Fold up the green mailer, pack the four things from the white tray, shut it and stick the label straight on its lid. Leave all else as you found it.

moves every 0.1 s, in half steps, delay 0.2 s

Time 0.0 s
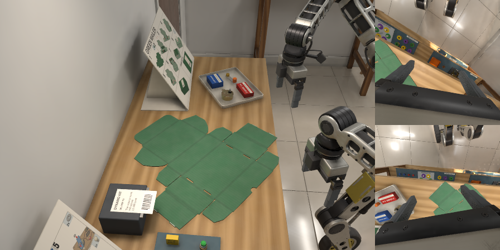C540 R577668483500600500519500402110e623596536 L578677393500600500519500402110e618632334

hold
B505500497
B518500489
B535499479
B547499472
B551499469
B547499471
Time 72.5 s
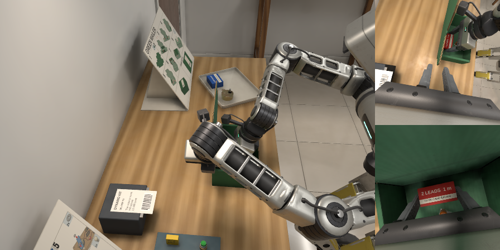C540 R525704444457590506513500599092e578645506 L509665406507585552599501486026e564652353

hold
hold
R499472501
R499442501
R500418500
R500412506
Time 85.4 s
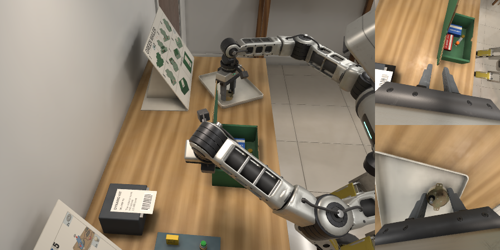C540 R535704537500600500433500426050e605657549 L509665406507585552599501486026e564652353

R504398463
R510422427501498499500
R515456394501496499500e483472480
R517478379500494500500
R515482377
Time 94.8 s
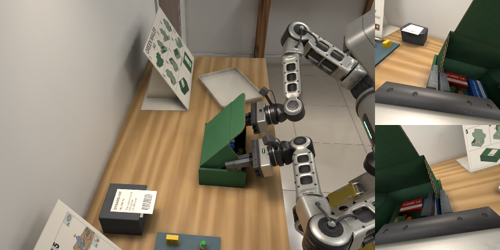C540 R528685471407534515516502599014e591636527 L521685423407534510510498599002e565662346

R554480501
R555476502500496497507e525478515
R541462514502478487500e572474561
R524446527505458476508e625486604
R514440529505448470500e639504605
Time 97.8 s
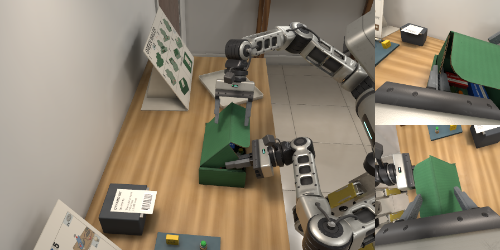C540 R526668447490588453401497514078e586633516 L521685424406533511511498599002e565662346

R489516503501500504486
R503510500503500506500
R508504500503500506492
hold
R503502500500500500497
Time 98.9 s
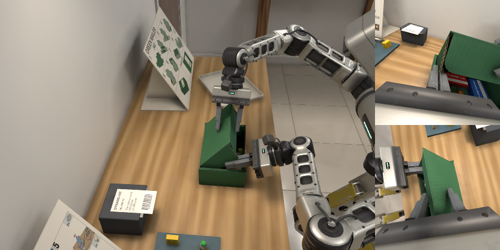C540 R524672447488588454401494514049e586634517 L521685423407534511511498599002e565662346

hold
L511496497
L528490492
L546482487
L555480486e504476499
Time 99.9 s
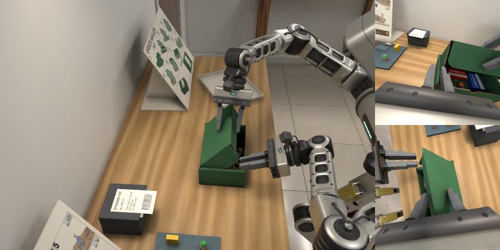C540 R525673447483588455402488514049e588633521 L528676413407534512516510598014e574653333

R510520499 L475502477470512509500
R503508500501500504500
L499500501500500500500
hold
R500500500500500500500 L500500500500500500500
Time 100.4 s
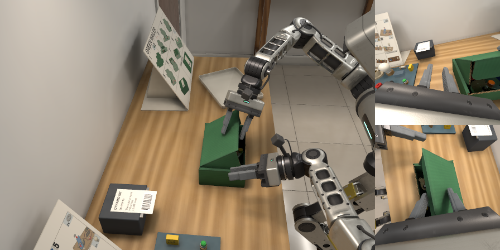C540 R528678446465584457406468514049e592631526 L522676405406531514526539589025e580654326

hold
hold
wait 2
R506512500503500511500 L478504488480508505500
R510524499504500524500 L452506476460516513503
R511532500505500531500 L430506470447520517500
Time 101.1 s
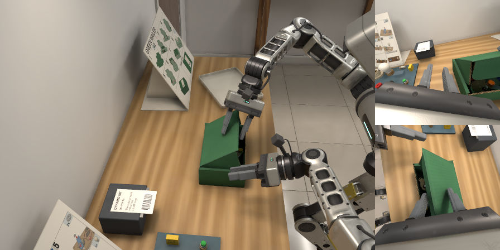C540 R528678446464583458407467514049e593631526 L522676405406530514526540588025e580654325

R508530500505500528500 L421506473446520516503
R508520500501498510500 L434506477456516512500
R507508502499498490500 L452504485469514511500
R507502502499500482500 L462502492474512508500e502528493
R507502502499500479500 L463502491476510507500e499562493
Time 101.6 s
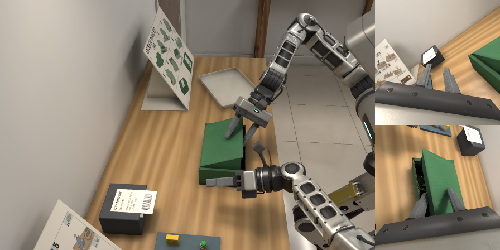C540 R530683446449576459415449512049e596630529 L504677398405525518531575558031e583654322

R508504500498500474505e494504497 L455506482470510509500e499572496
R513506499495500463500 L435506476459516515503e500546500
R517506498494500456509 L421506476447522517505e493516507
R521508496494500453500 L421510479442524517500e489494508
R520512495495500457508 L432518482449520516500e488504511
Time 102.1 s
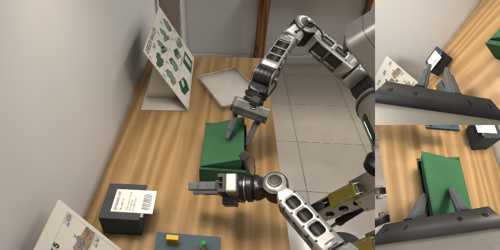C540 R533684446469585457405472513064e593632527 L491678394405522522528592529036e583666322

R516512496495498463500 L449532491472512511500e488554517
R510514496496498470500 L468544495e493582518
R507516499498500480500 L485532495e498552510
R507514499499500487500 Le500516503
R506510500
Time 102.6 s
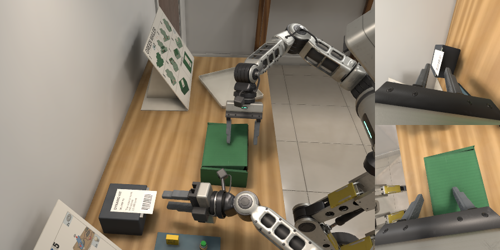C540 R536686446497588453401504513073e588637523 L477686391406521528521598498036e580677326

hold
L500502500
R500500503500502497500
R491476511499506499500
R477456531494516503493
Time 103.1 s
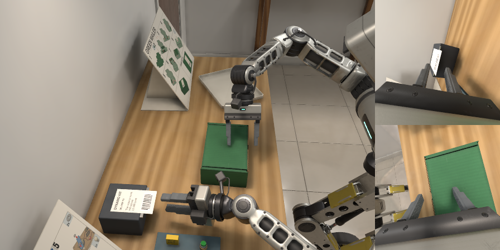C540 R537687446499588453401506514072e587638523 L477686390406520527521598498036e580677326

R452456560487530510500
R433472581481542512468
R426482590480546514500
R432484585483544514460
R442486572486538514500
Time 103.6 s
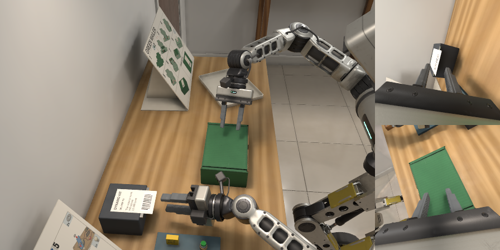C540 R524678462478581446409502541040e594639533 L477686391406520527521598498036e580677326

R458490552490528510500
R480494525 L500500500
R494498506499504501500
hold
hold
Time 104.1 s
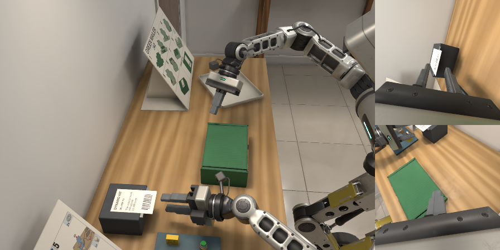C540 R514676473461575446419500559000e598641538 L477686390406520527521598498036e580677326

L474502508
L452506513
L452506516
L467504509
L483500505
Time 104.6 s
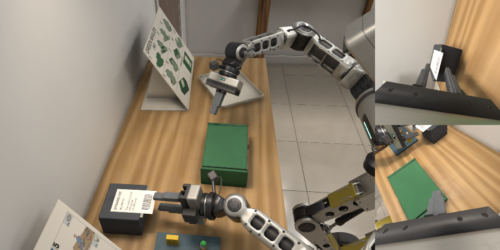C540 R514676473461575446419500559000e598641539 L469687393406521527521598498036e576678331

L491500503
hold
hold
L500500500500500500464
hold
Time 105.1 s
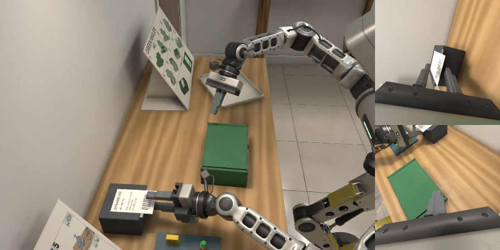C540 R515676473461575446419500559000e598641539 L467687393406520527521598498036e574677333

L500498500
hold
hold
hold
L500492500
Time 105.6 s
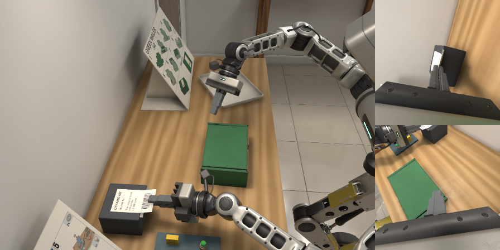C540 R515676473461575446419500559000e598641539 L467686393406520527521598498000e574677333

L501480501
L504454504
L514434512499500499500
L542434538499500496500
L569452564500502494500e497472500
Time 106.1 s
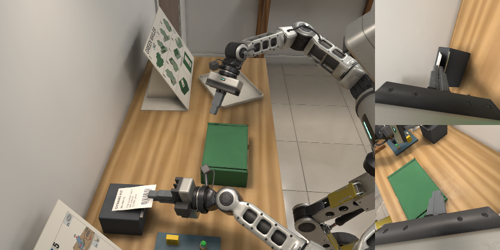C540 R515676473461575446419500559000e598641539 L468678395406521527521598498000e574673332

L586468578499502493500e494480506
L590478580499502493500e490486513
L592488584499502493500e484490521
L592494584499502493500
L592500584499502493500
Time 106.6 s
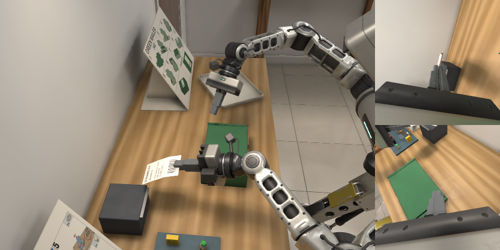C540 R515676473461575446419500559000e598641539 L487669412408526529526596497000e572668333

L592502584499502493500
L592504584500502492500
L592504584500500492500
L592504584499500493500
L590504582499502493500
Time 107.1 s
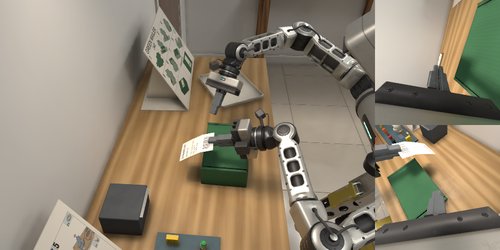C540 R515676473461575446419500559000e598641538 L514670436411533530533594496000e564666350

L572504566
L551502548499502496500e490476559
L526502525e497474531
hold
L500502500
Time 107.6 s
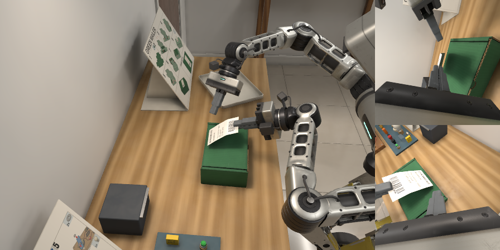C540 R515676473461575446419500559000e598640539 L531670452412537530537593494000e559662367

hold
L500502500
L500512500
R500500497 L499522501
R500502483503498497500 L503526500500500497500
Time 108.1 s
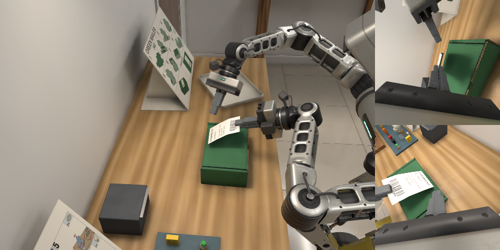C540 R515676473461575446419500559000e598640539 L531672452412537531537593494000e559662367

R502506468507496496500 L507526499500500494500
R505508459507494496500 L513526496499500493500
R506510461507494496500 L514528497499500490500
R505510462507496493500 L513532499499500490500
R504512460507496493500 L510532499499500490500
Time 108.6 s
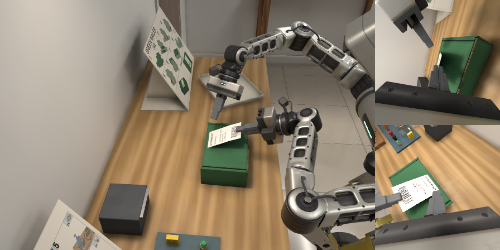C540 R515678465465578448417500556000e594639534 L533679452414542530542590494000e559665367

R501518463e485490473 L507528499499500490500
R499526467 L503522500497500491500
R498530472 L500516500499500493500
R496532476 L500508500
R497534486 L500504500
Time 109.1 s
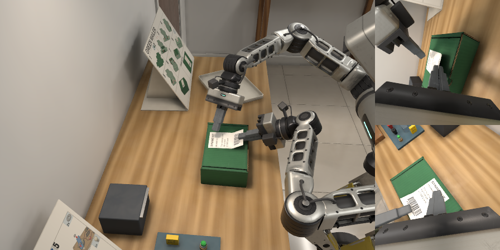C540 R516682457469581450416501554000e591637528 L535685451418549530549587492000e559668367

R500530494
R500520500
R501514501
R506500500503498497500
R516488499
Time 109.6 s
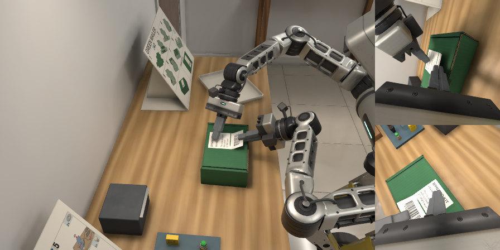C540 R515687454468580450416500554000e589639527 L535685451418549530549587493000e559669367

R535488494
R550496494
R538514497
R517522498 L500502500500500497512
R504518499 L500500500
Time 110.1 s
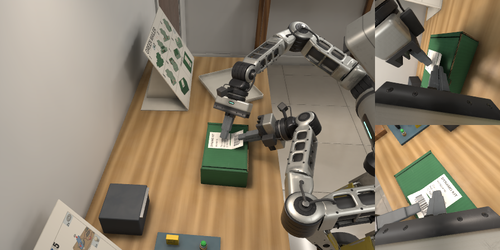C540 R523686453469581450416500554000e592637529 L535685451418549530549587493000e559669367

L500496500499500499505
hold
hold
L503500500
hold
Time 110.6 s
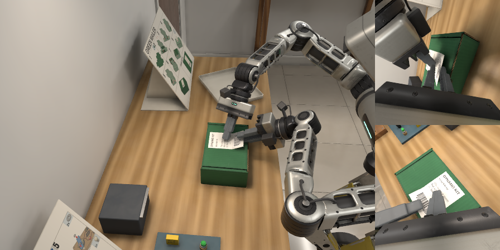C540 R524687453468580450416500554000e593637531 L535685451418549530549587492012e559668367

hold
hold
L506496497
L514492495
L524484491e499476496
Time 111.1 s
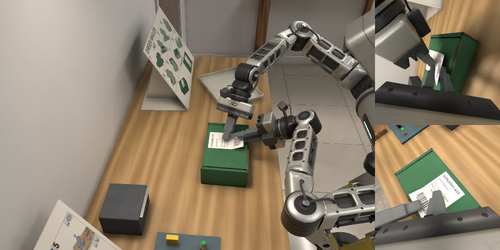C540 R524687453468580450416500554000e593637531 L535685451418549530549587492012e559668367

R504514499 L529478486500502500522e502458490
R511498497 L523464481500516500500e508460456
R521482496 L510452476500528500526
R541480491 L505444473501534499500
R557490490 L505446476501536499513
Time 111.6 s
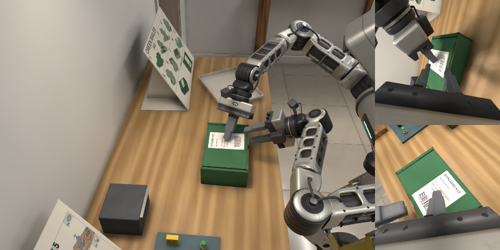C540 R526686453469581450416501554000e594636531 L541677447422550538549586487057e561661359

R544510494 L505454479500532500500
R520518498e507494504 L503464483501524501500
R503522500 L502480493501514501500
R500520500500500500500 L500494497500504500500
hold
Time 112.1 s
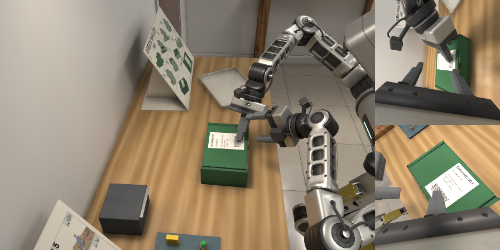C540 R534687451469581450416500554000e598633534 L542666442434549557544587476070e567659343

hold
hold
hold
R500516500
L496504501
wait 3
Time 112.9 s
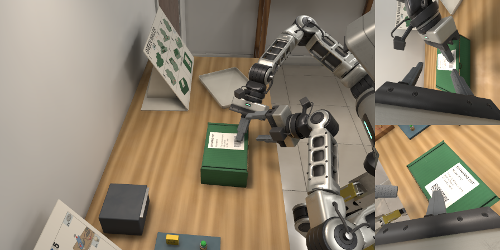C540 R534687451468580450416500554000e598633534 L542666442433549556544587476070e567659343

R500498500
R500478506503500497527
R501450530
R502430557500500500540
R503426572500500500527
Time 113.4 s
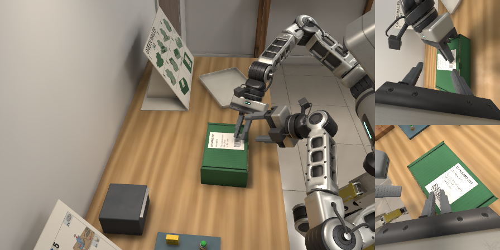C540 R535682454469581451416500554027e599632535 L542666442434549556544587476070e567659343

R503428572500500500517
R504440559
R502454545
R500474525e513492504
hold
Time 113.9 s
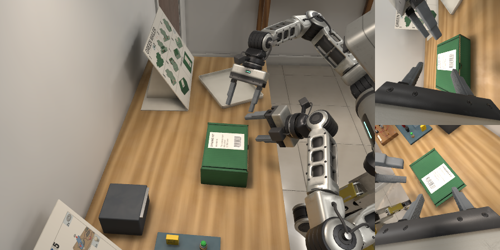C540 R535665470469581451416500554070e608632542 L542666442434549556544587476070e567659343

R500500500
hold
hold
hold
hold
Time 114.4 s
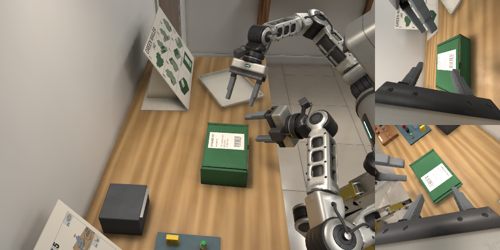C540 R535664471469581451416500554070e609631542 L542666442434549556544587476070e567659343

hold
hold
hold
hold
hold
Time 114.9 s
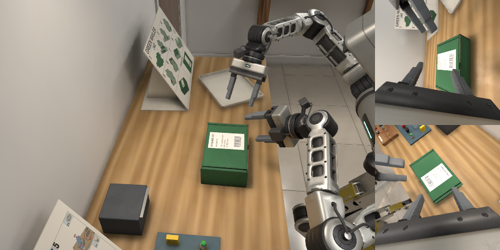C540 R535664471469581451416500554070e609631542 L542666442434549556544587476070e567659343

done
